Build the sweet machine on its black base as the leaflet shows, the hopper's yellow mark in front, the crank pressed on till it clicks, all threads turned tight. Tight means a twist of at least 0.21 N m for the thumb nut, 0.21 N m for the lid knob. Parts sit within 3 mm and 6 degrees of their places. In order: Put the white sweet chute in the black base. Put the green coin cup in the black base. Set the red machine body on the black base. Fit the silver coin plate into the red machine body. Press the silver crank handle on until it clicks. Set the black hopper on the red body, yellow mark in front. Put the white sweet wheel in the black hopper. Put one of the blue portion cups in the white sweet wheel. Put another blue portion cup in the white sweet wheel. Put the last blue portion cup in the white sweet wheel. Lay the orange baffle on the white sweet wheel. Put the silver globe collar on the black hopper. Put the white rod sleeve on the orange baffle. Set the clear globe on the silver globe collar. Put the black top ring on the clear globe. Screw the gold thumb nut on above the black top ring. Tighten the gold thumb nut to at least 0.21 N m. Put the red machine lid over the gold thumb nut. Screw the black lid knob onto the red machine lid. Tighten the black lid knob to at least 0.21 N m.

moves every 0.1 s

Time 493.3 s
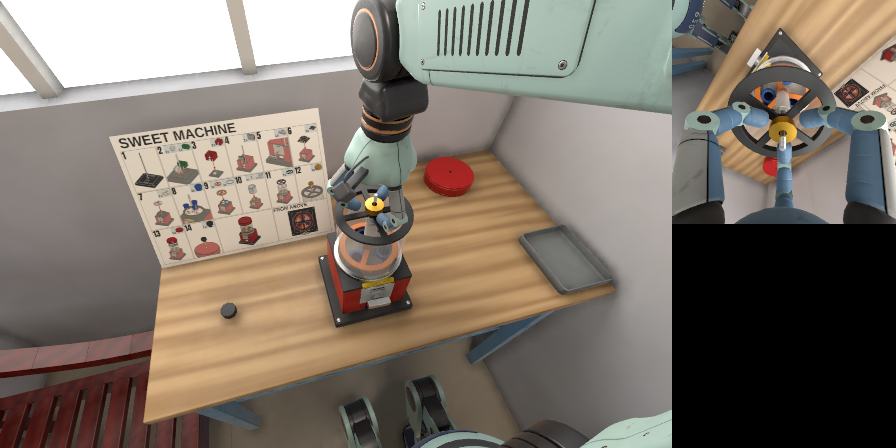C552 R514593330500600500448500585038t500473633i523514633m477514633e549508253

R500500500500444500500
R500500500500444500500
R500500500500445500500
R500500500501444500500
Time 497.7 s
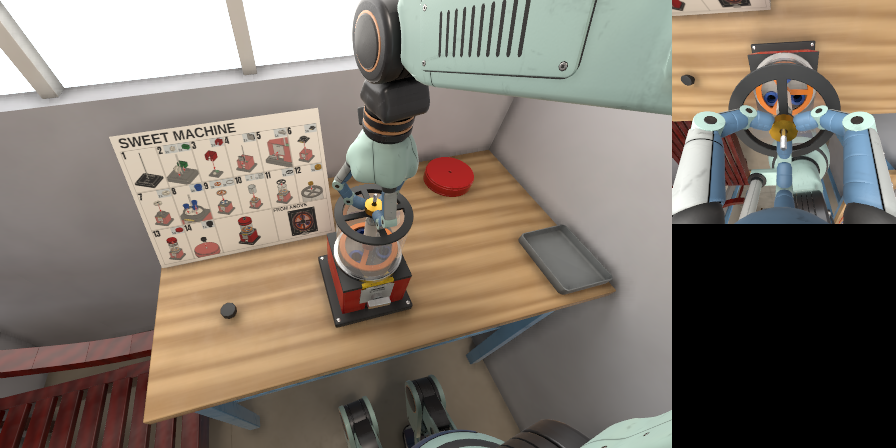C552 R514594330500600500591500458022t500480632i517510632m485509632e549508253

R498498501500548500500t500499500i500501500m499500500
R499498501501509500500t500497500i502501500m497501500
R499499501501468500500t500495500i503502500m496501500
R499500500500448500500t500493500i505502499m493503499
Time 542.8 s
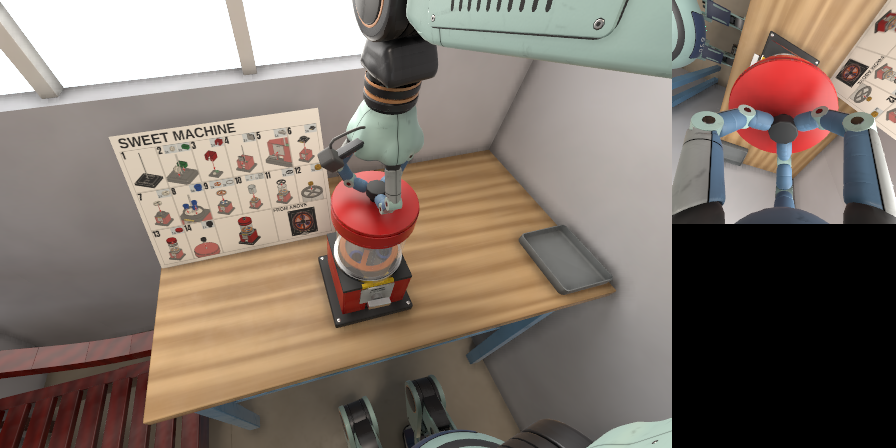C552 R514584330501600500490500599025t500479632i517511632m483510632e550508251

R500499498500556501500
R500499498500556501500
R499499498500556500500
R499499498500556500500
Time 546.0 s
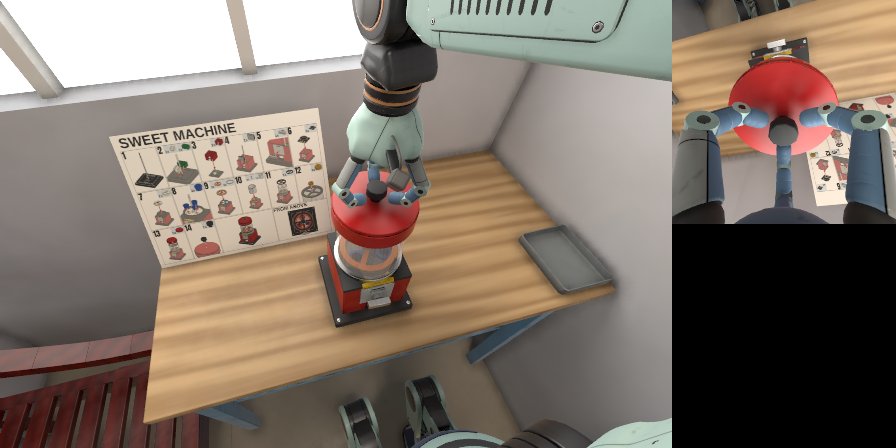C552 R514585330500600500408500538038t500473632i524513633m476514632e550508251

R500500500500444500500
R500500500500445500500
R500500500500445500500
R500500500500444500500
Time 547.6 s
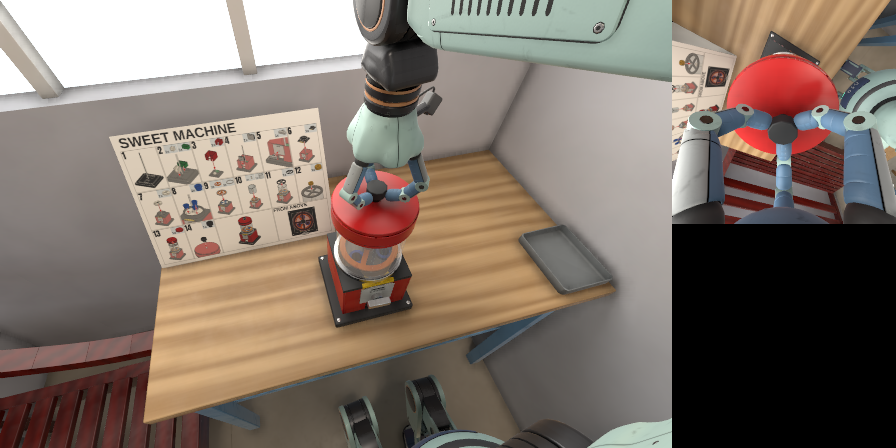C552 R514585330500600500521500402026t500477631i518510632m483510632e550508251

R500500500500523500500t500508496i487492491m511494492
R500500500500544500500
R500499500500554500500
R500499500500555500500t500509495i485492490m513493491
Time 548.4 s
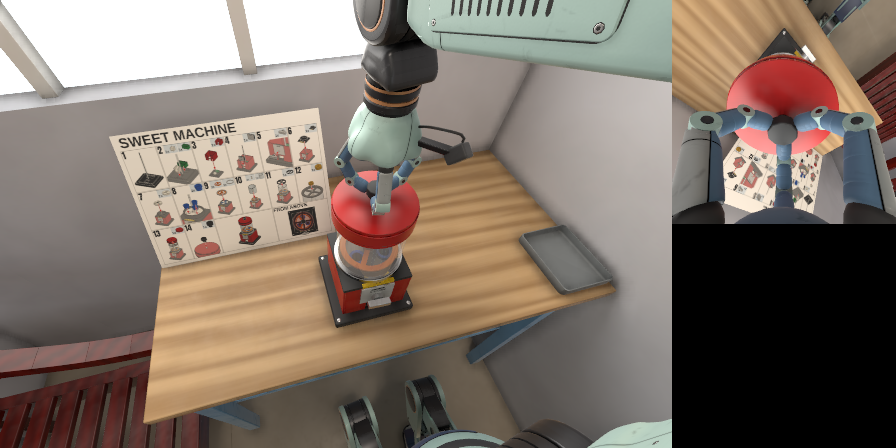C552 R514585330500600500413500451025t500478631i517511632m483510631e550508251

R501499499500557500500
R501499499500556500500
R501499499500556501500
R501499499500556501500
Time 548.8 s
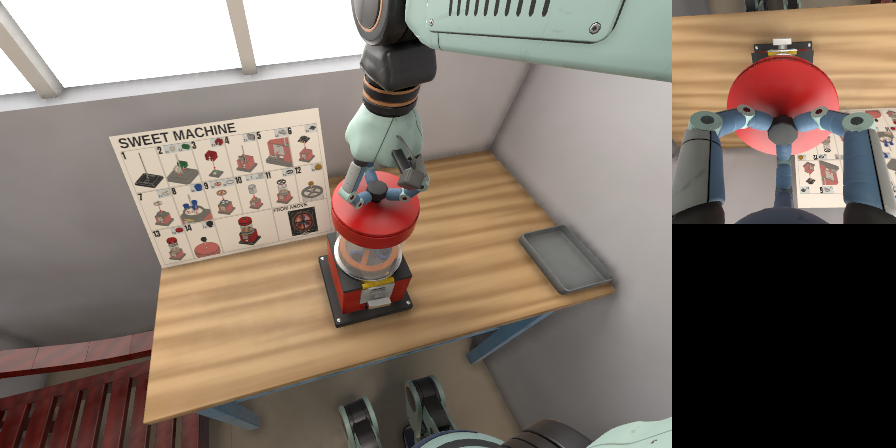C552 R514585330500600500409500542025t500478631i516511632m483510631e550508251

R501499498500556500500
R501499498500555500500
R500499498500556501500
R500499498500556501500
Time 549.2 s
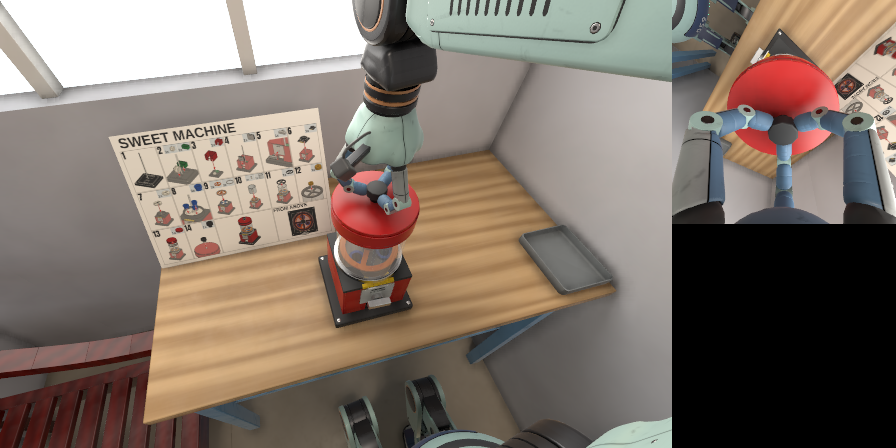C552 R514585330500600500470500595025t500478631i516511632m483510631e550508251

R500499498500556500500
R500499498500556500500
R500499498500556500500
R499499498500556500500
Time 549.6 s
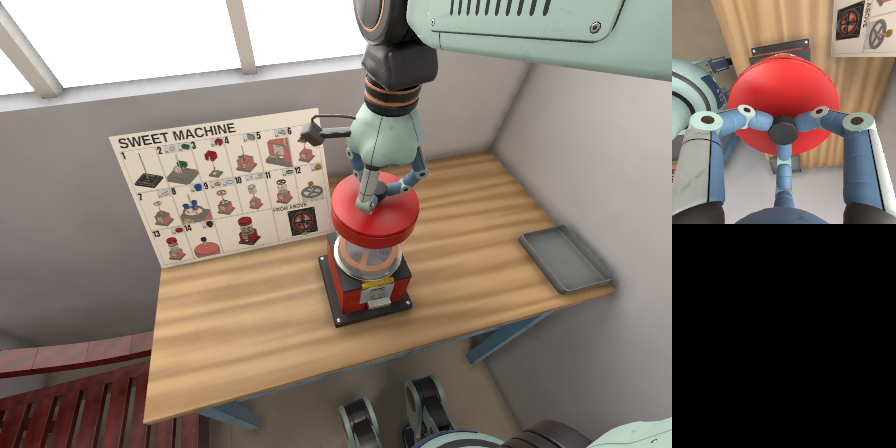C552 R514585330500600500551500586025t500479631i517511632m483510631e550508251

R499499498500556500500
R499499498501556501500
R499499498501555500500
R499499498500556500500
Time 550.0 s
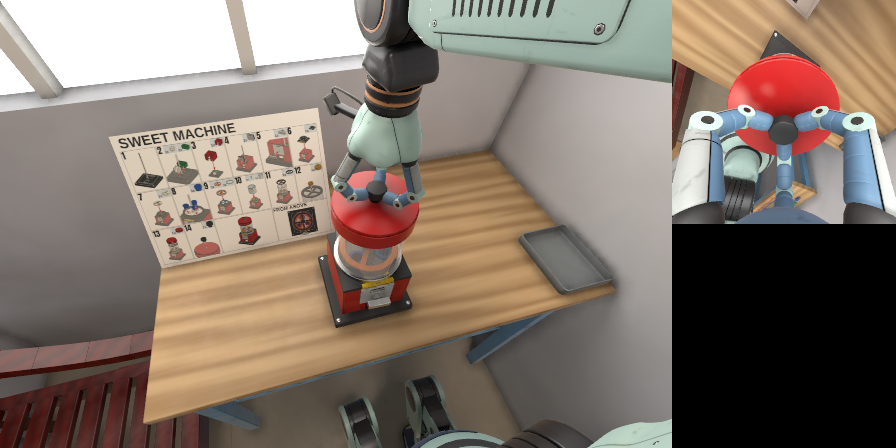C552 R514585330500600501598499521025t500479631i517511632m483510631e550508251

R498499499500556501500
R499499499500555501500t500508496i486491491m513493492
R499499499500556500500t500503499i495497498m505497498
R499499499500549500500t500499500i500501500m499500500
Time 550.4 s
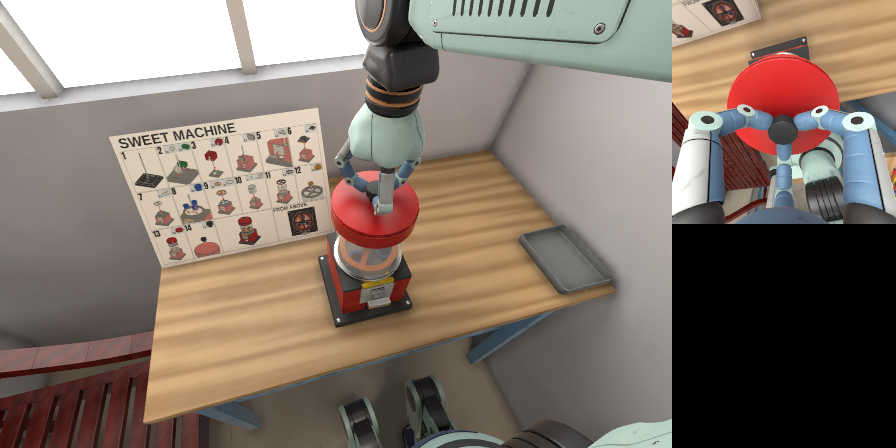C552 R514585330500600500581500442025t500478632i517511633m483510632e550508251

R499499500500510500500t500497500i502502500m497501500
R499500500500468500500t500495499i503502499m496502499
R499500500500448500500
R500500500500444500500t500499500
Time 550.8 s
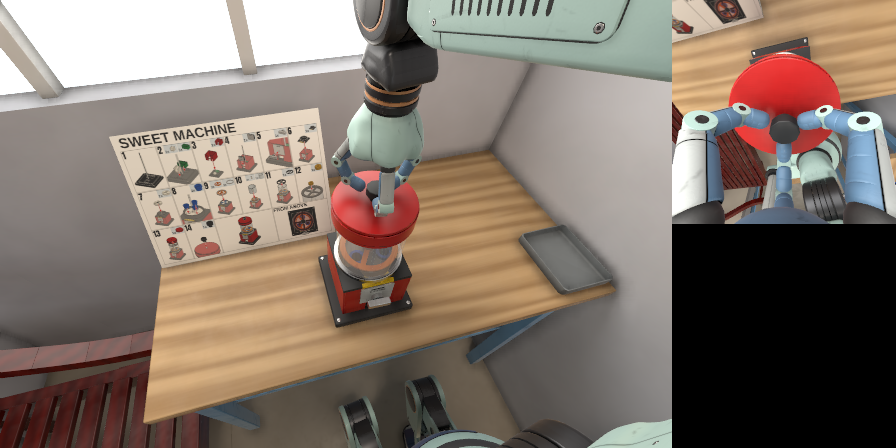C552 R514585330500600500588500453033t500474631i520513633m480512632e550508251

R500500500500444500500i501500500m499501500
R500500500500444499500i502501500
R500500500500444499500m499501501
R500500500500444500500t500499501i502500500m498501501
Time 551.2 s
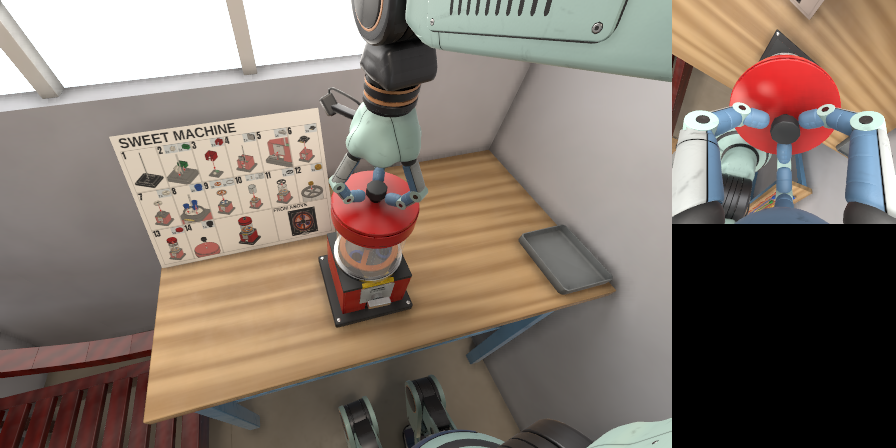C552 R514585330501600500590499544035t500474631i522514632m479513631e550508251

R500500500500444500500
R500500500500444500500
R500500500500444500500
R500500500500445500500
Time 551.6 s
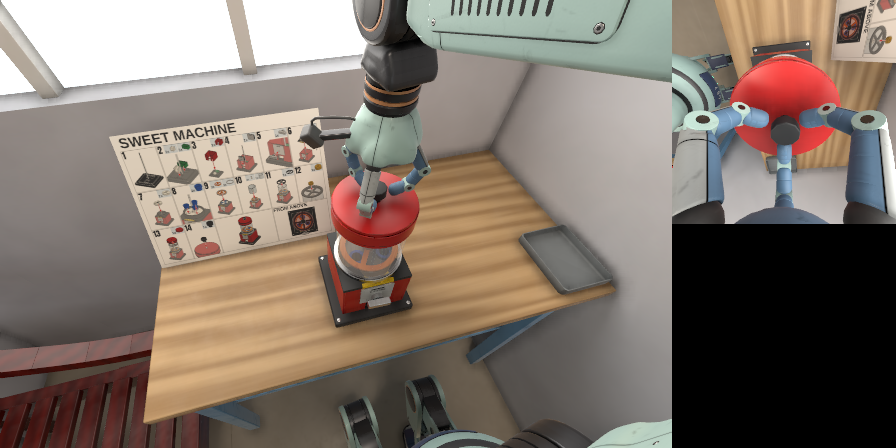C552 R514585330500600501528499596037t500473632i523513632m477514632e550508251

R500500500500444500500
R500500500500444500500
R500500500500444499500
R500500500500444499500
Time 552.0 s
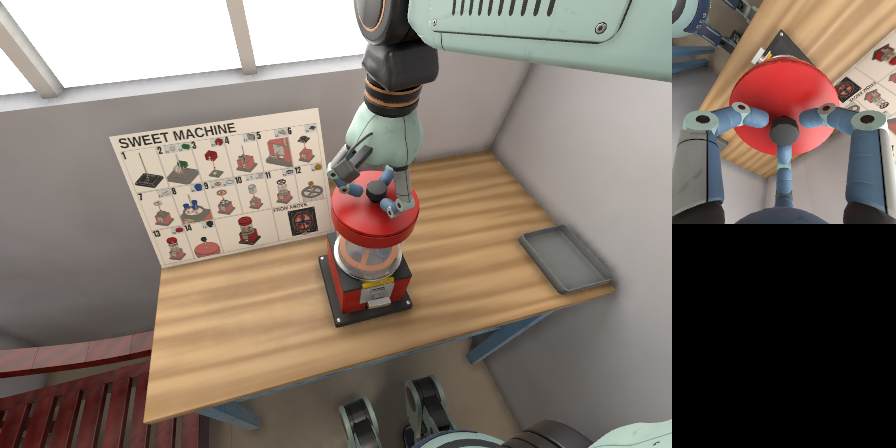C552 R514585330500600501447500585038t500473632i523513632m477514632e550508251

R500500500500445500500
R500500500500444500500
R500500500500444500500
R500500500500445499500
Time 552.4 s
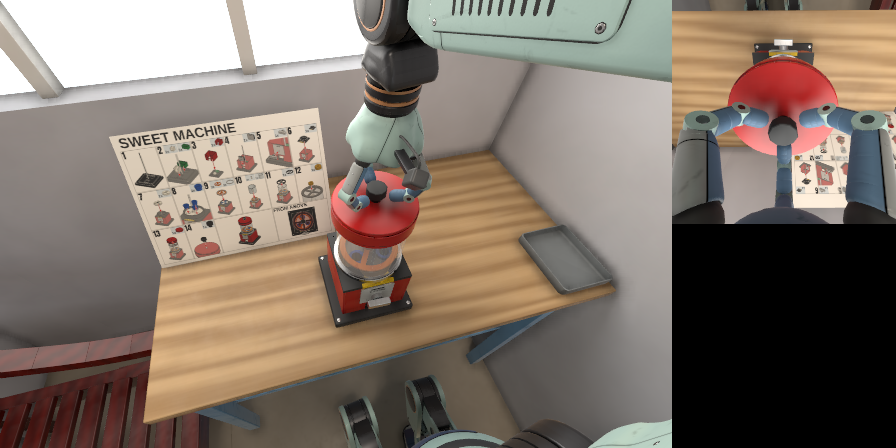C552 R514585330500600500402500518038t500473632i523513632m477514632e550508251

R500500500500445499500
R500500500500444500500
R500500500500444500500
R500500500500445500500
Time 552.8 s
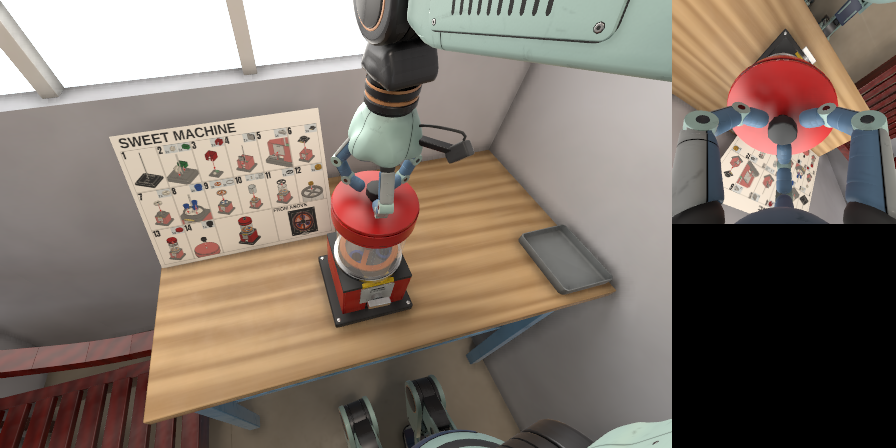C552 R514585330500600500421500439038t500473632i523513632m477514632e550508251

R500500500500444500500
R500500500500444500500t500506500i496498500m504498500
R500500500501444500500
R500500500501448500500i496498500m504498500
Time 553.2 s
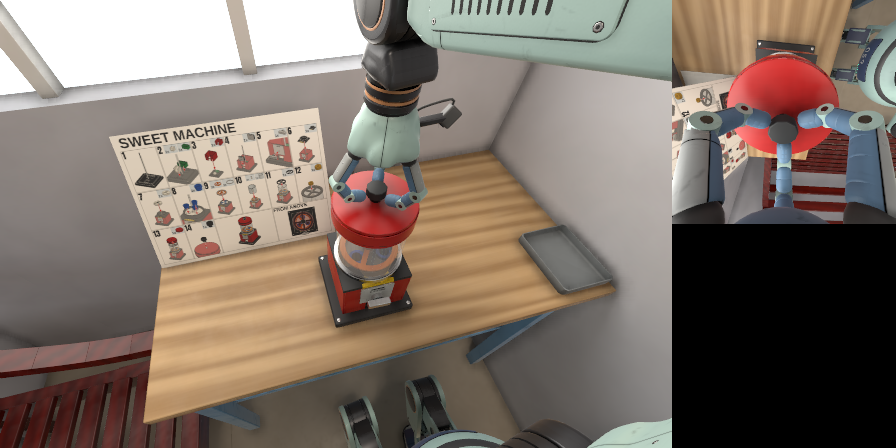C552 R514585330500600500491500400032t500477633i521512632m479512632e550508251

R500500500500467499500t500498500i496498500m504497500
Ri496497500m504497500
R500500499500498500500t500499500i500499500m500499500
Rt500506497i493496495m506497496
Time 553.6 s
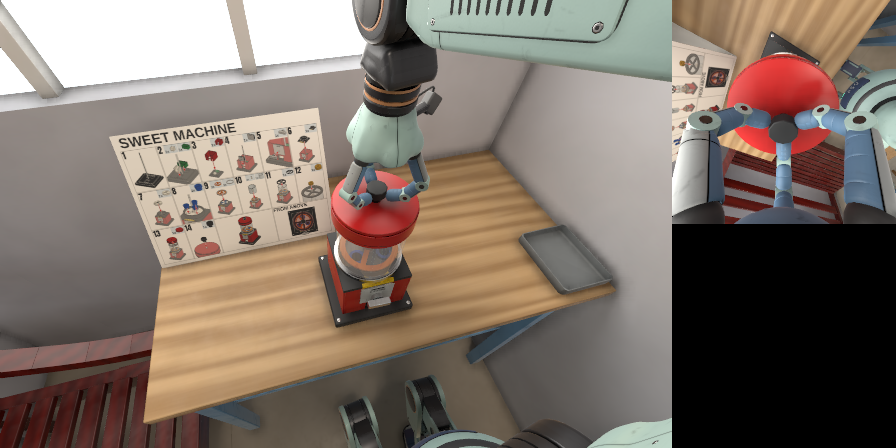C552 R514585330500600500521500402029t500475633i519511633m482510633e550508251

Rt500511494i486492490m513493491
R500500501500505500500t500516491i481489485m519490485
R500499500500524500500t500515491i480489485m519489485
R500499500500544500500
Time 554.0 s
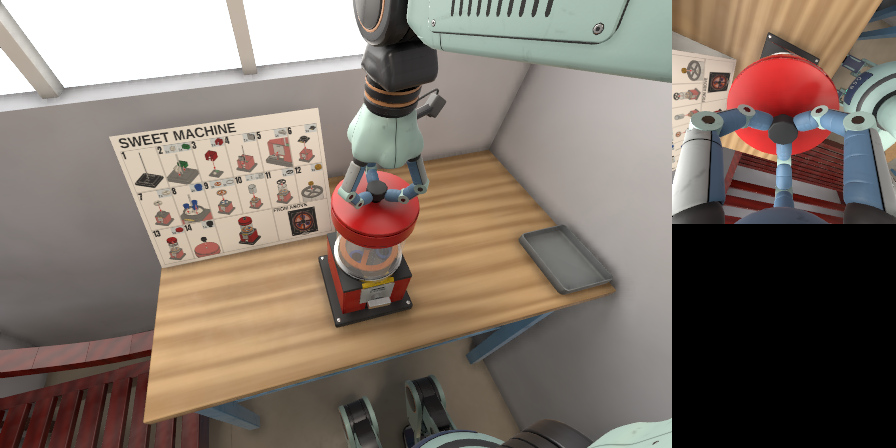C552 R514585330500600500506500400024t500478632i517510631m483510631e550508251

R500499500500554500500
R500499500500556500500
R500499500500555501500
R500499500500555501500
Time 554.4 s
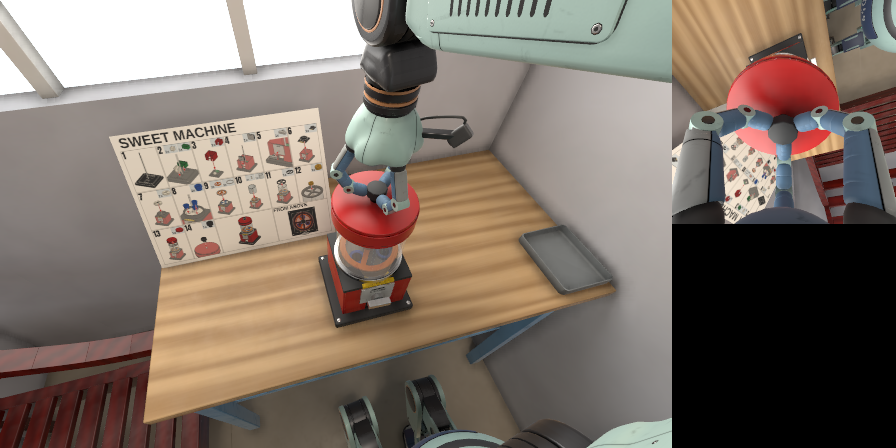C552 R514585330500600500432500427024t500478631i517510631m483510631e550508251

R501499499500556500500
R501499499500556500500
R501499499500555500500
R501499499500556501500
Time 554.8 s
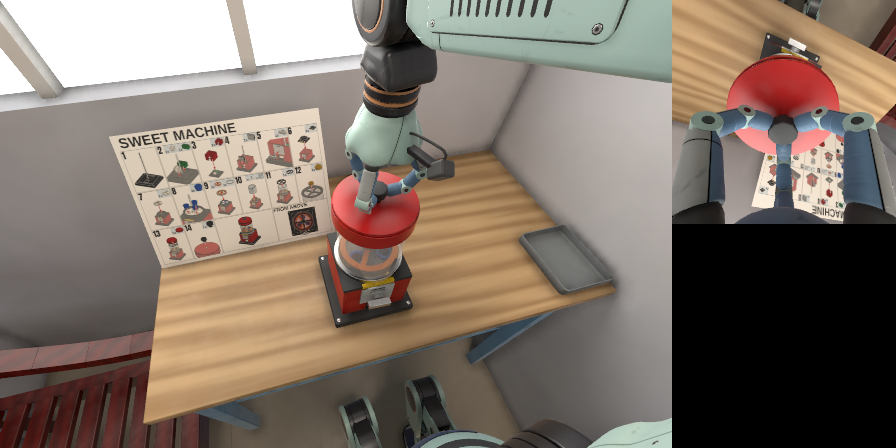C552 R514585330501600501400501501024t500479631i516511631m483510631e550508251

R501499499500556501500
R501499498500556500500
R500499498500556500500
R500499498500555501500
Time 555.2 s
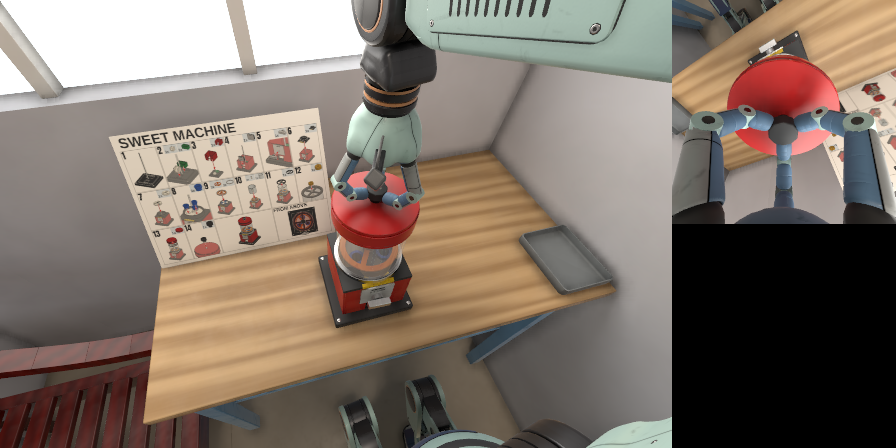C552 R514585330501600500434500575024t500479631i516511631m483510631e550508251

R500499498500555501500
R500499498500556500500
R500499498500557500500
R500499498500556501500
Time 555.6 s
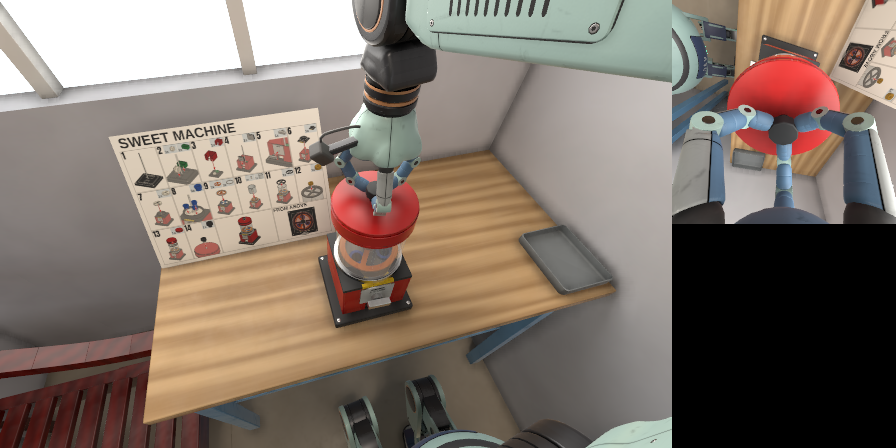C552 R514585330501600500511500599024t500479631i516511631m483510631e550508251

R499498498500556501500
R499498498500556500500
R499499498500556500500
R499499498500555500500
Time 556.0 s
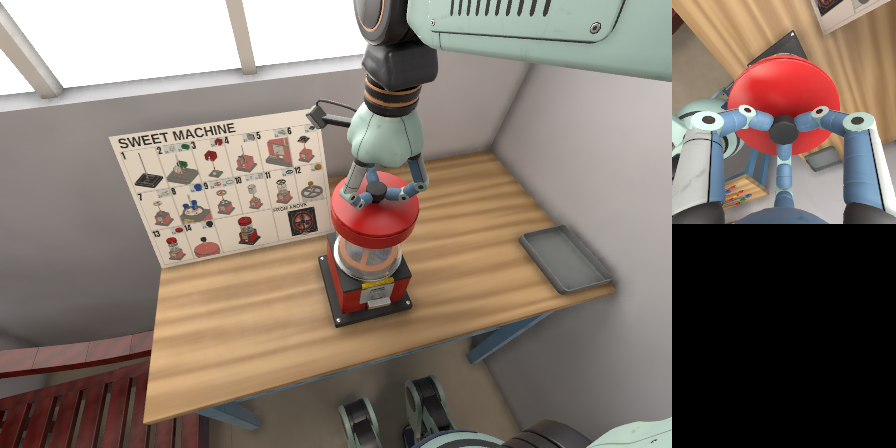C552 R514585330500600500581500558024t500479631i517511631m483510631e550508251

R499498498500555500500
R499498499500556500500
R499499499501557500500
R499499499501556500500t500511493i485490489m515491489
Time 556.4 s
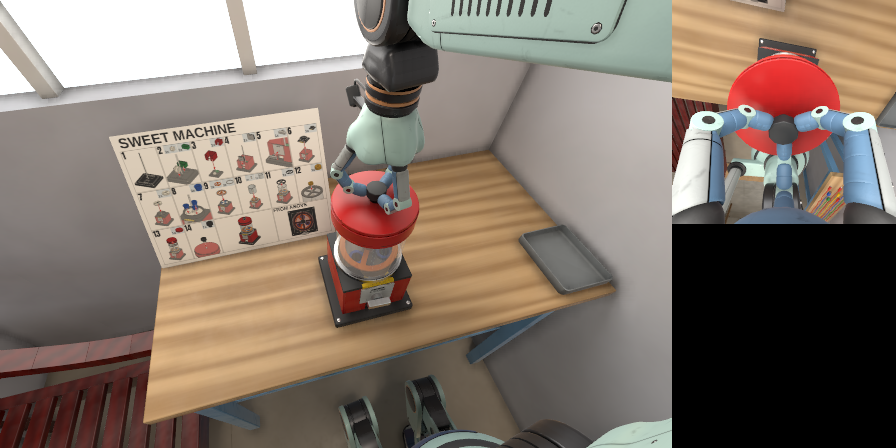C552 R514585330500600500598500479024t500479631i517511632m483510631e550508251

R499498499500555500500t500504498i494496497m506497497
R499498499500548500500t500499500i500501500m499500500
R499499500500509500500t500497500i502502500m497501500
R499499500500468500500t500495500i503503500m496502500
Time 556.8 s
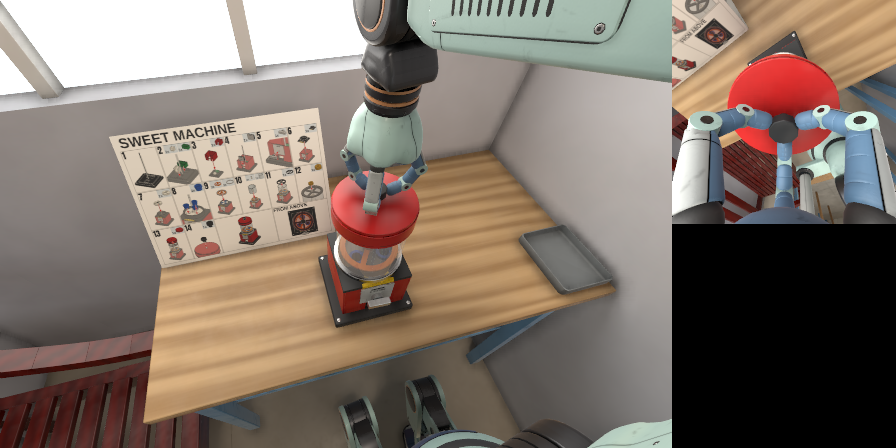C552 R514585330500600500573500431028t500477632i519512633m482511632e550508251

R500500500500449500500i502501499
R500500500500444500500t500498500
R500500500500444500500i502500500m498501500
R500500500500445500500
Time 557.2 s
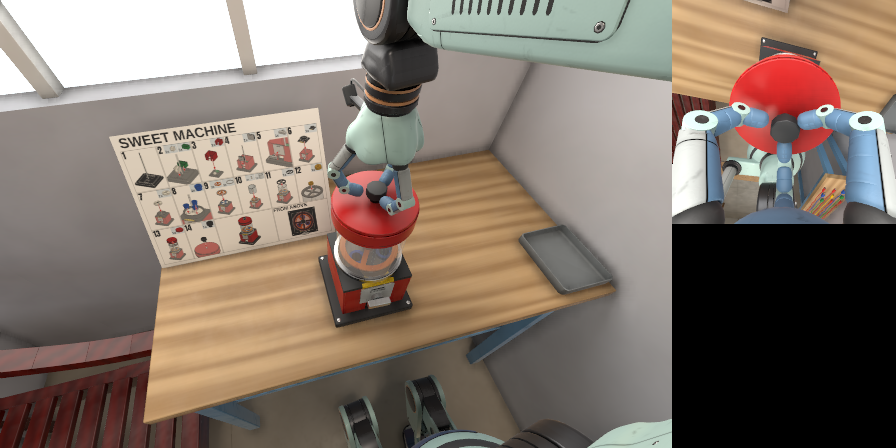C552 R514585330500600500600500494034t500473632i521513632m479513632e550508251

R500500500500445500500
R500500500500445500500m499500500
R500500500500444499500i501500500
R500500500500445499500t500500501m499500501
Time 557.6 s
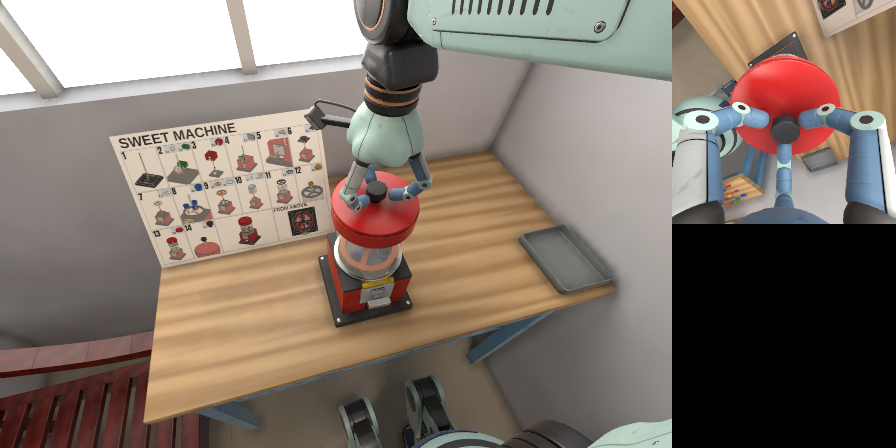C552 R514585330500600500572500569036t500473632i522513632m478513632e550508251

R500500500500444500500
R500500500500444500500
R500500500500444500500
R500500500500444500500
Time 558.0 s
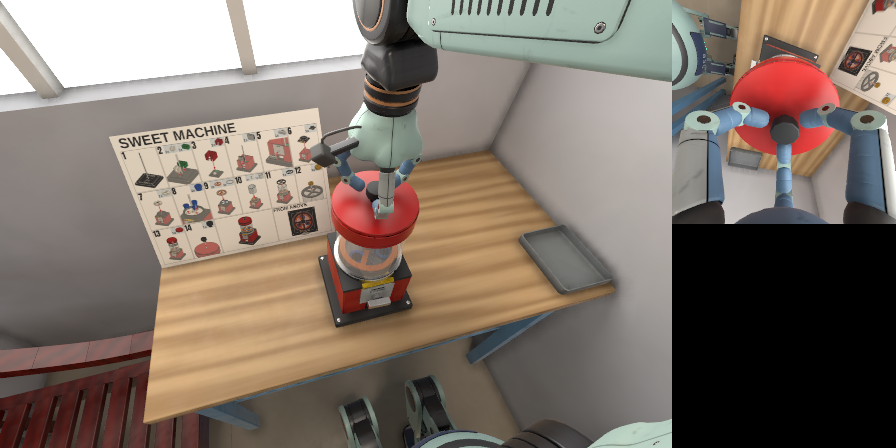C552 R514585330500600501486499599037t500473633i523513632m477513633e550508251

R500500500500444500500
R500500500500445499500
R500500500500445499500
R500500500500444500500
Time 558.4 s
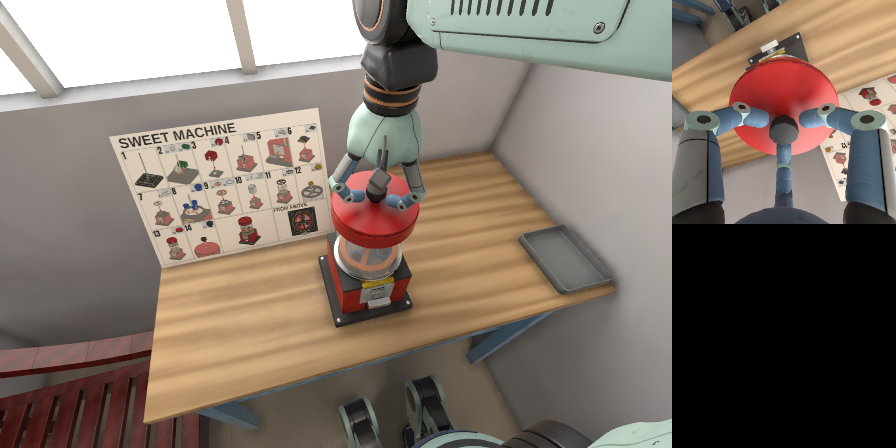C552 R514585330500600501417500556037t500473633i523513632m477513633e550508251

R500500500500445500500
R500500500500445500500
R500500500500445499500
R500500500500445499500
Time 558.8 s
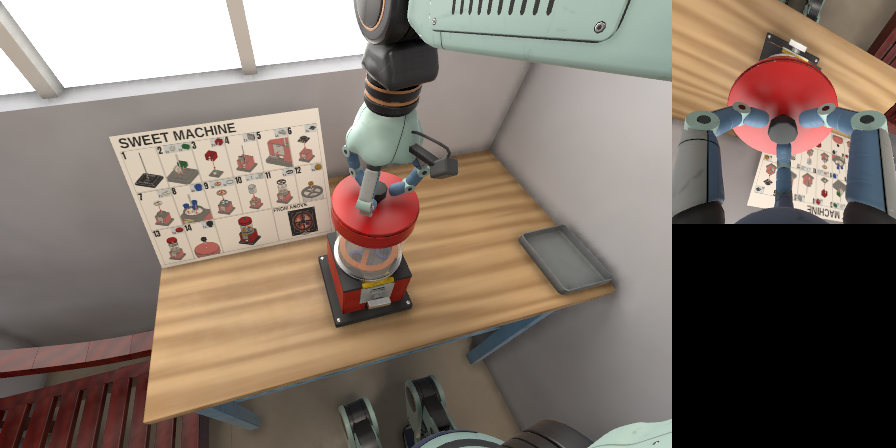C552 R514585330500600500403500477037t500473633i523513632m477513633e550508251

R500500500500444500500
R500500500500444500500
R500500500500444500500
R500500500500444500500t500505500i496498501m505497500
